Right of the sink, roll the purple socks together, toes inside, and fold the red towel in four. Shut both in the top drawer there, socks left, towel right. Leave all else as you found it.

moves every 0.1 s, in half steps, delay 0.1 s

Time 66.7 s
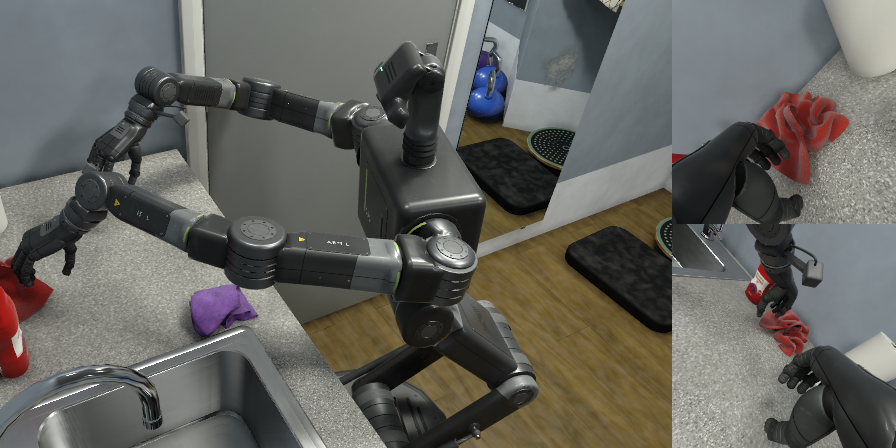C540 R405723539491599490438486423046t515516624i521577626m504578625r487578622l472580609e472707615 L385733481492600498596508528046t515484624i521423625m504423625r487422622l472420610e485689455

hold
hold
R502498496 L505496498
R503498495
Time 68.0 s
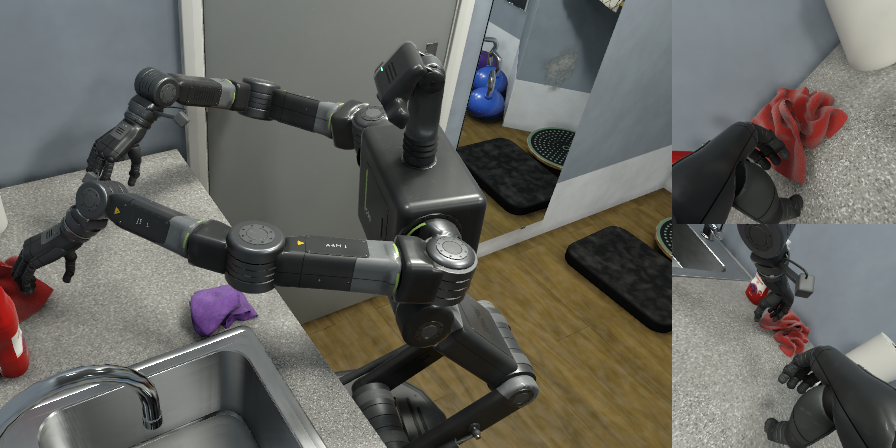C540 R405723538491599490438486423046t515516624i521577626m504578625r487578622l472580609e472708614 L384739481492600498596508528046t515484624i521423625m504423625r487422622l472420610e484693456

L496540498
L499528497
L501518498t500497500i500502500m500502500r500503500l500501500
L504510497t501495500i500504500m500504500r500505500l500503500
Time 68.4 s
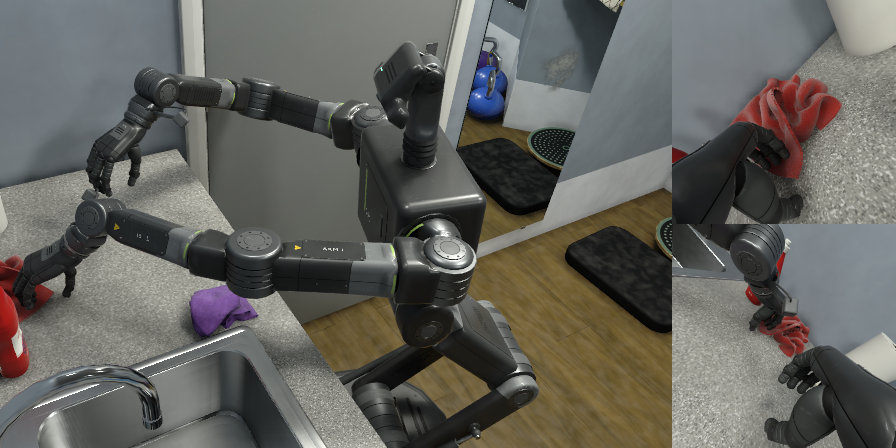C540 R405723538491599490438486423046t515516624i521577626m504578625r487578622l472580609e472708614 L382748481492600498596509528046t514484624i521423625m504423625r487422622l472420610e484698459

Li500504500m500504500r500505500
L502510496499500502500i500504500m500504500r500505500l500503500
Lt501496500i500504500m500504500r500505500l500504500
Li500504500m500504500r500505500
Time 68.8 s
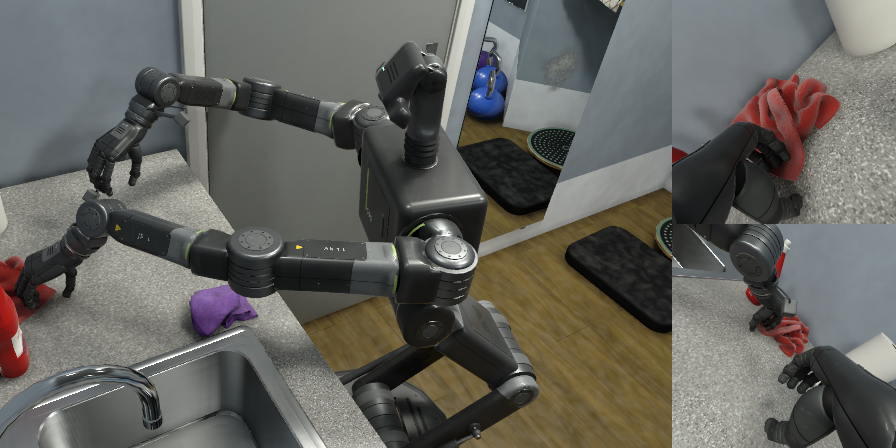C540 R405723538491599490438486423046t515516624i521577626m504578625r487578622l472580609e472708614 L383748481492600498596509528041t514483624i521427625m504427625r487428622l472423610e484698459

L502512496498500504500t501495500i500504500m500504500r500505500l500504500
Li500504500m500504500r500505500l500504500
Li500504500m500504500r500505500l500505500
L499512497498498504500t500495500i500504500m500504500r500505500l500505500
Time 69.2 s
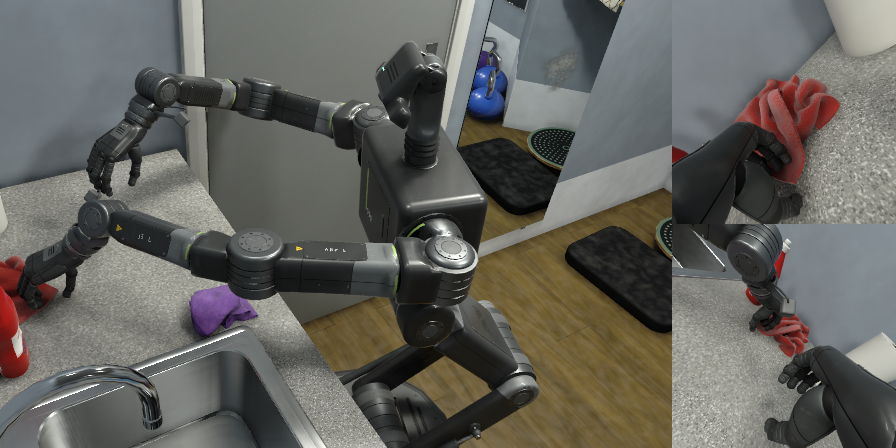C540 R405723538491599490438486423046t515516624i521577626m504578625r487578622l472580609e472708614 L383748481491600497596510528035t515482624i521432625m504432625r487434622l472428610e484698458

Lt500494500i500504500m500504500r500505500l501506500
L499514497498500504500i500504500m500504500r500505500l501506500
L500514496t501493500i500504500m500504500r500505500l500506500
L500514496498500504500i500504500m500504500r500505500l500506500
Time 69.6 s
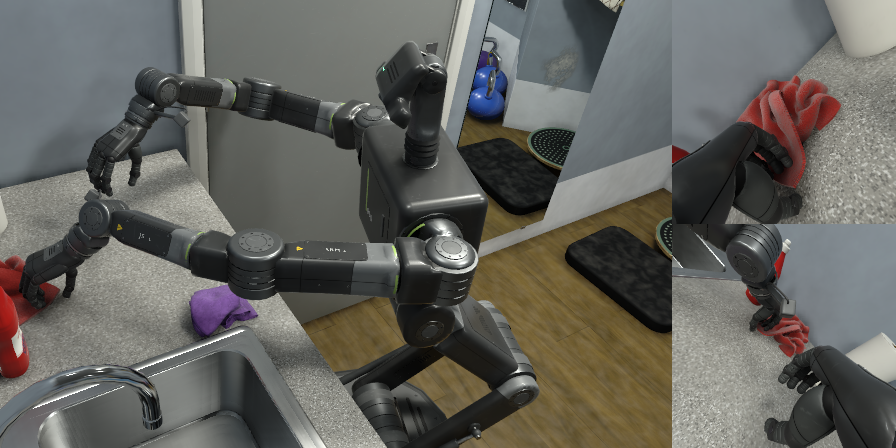C540 R405723538491599490438486423046t515516624i521577626m504578625r487578622l472580609e472708614 L383748481490599497595511528031t514483624i521437625m504437625r487440622l473435610e484698458

Lt501492500i500504500m500505500r500505500l500506500
Lt501492500i500504500m500505500r500505500l500506499
L500516496498500504500t501491500i500505500m500505500r500505500l500506499
Lt501490500i500505500m500505500r500505500l500506500
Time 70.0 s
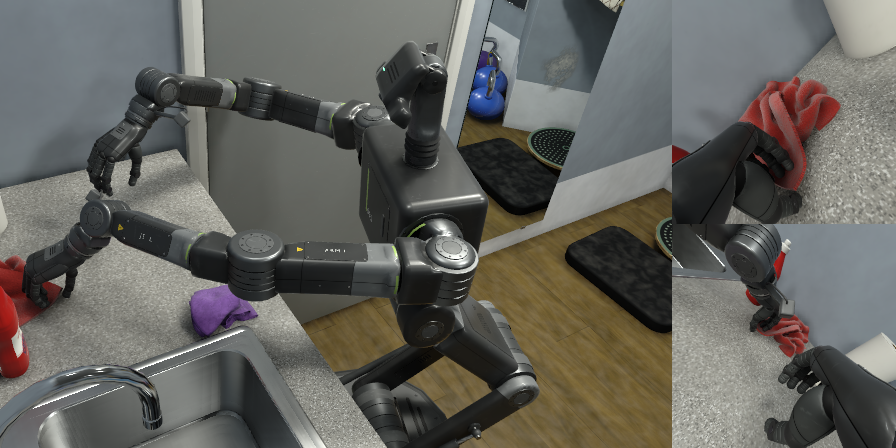C540 R405723538491599490438486423046t515516624i521577626m504578625r487578622l472580609e472708614 L383748481489599497595511528025t514482625i521441625m504442625r487446622l472443609e484698457

L498516495498498504500t502489500i500505500m500505500r500505500
L497510494498498504500t502488499i500505500m500505500l500505500
L500502496t501487499i500505500m500505500
L512490499t501488499i500506499m500505500
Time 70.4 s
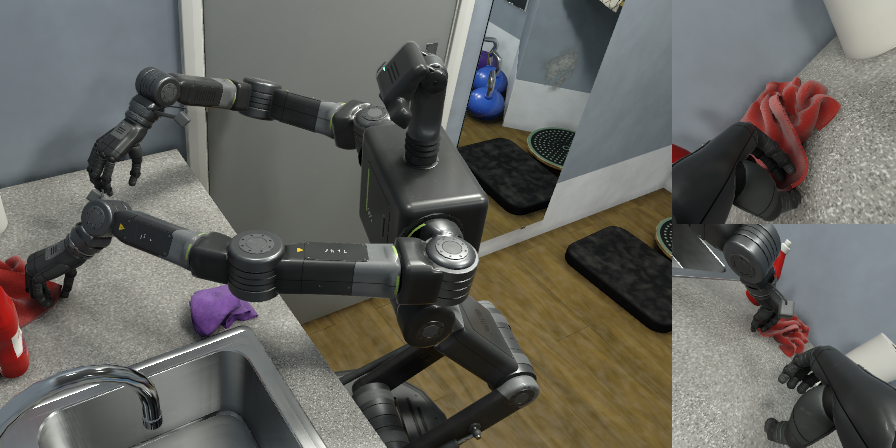C540 R405723538491599490438486423046t515516624i521577626m504578625r487578622l472580609e472708614 L383748481488599497595512528014t514476625i521447626m504448625r487452622l472449609e484698456

R502496501 L527474505t500492500e506494460
R498492520500504500500 L545458513t500493500
R491488543500506500500 L559452516501502503500
R480488562500508500500 L571454520t502479493i498511495m501507496
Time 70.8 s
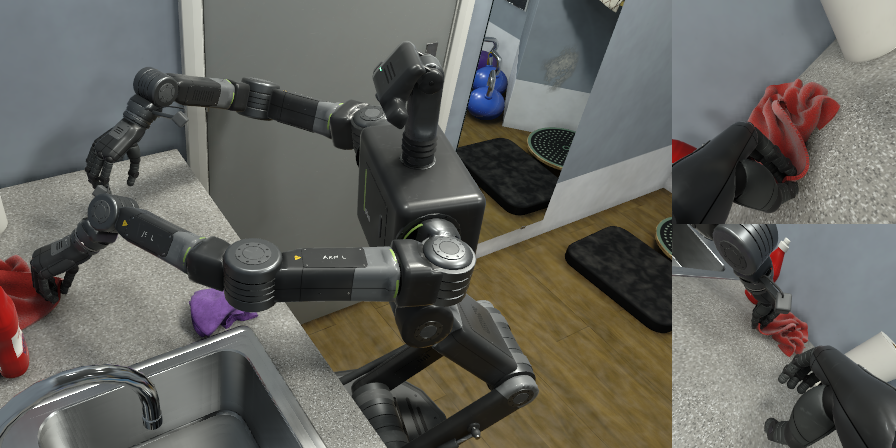C540 R404723539491599490437487423046t515516624i521577626m504578625r487578622l472580609e473707615 L387744482487599496595513529003t515468625i522450626m504451627r487453622l472451609e485697449

R475488571500510500500e516490525 L580466521499504502500t505463483i497520490m501512493
R475490566500510500500 L587474520499506502500t507453472i496527485m502516491
R479490555500508500500 L595482517499506502500m500515491e520480447
R491494529 L597484518499506502500e520478454
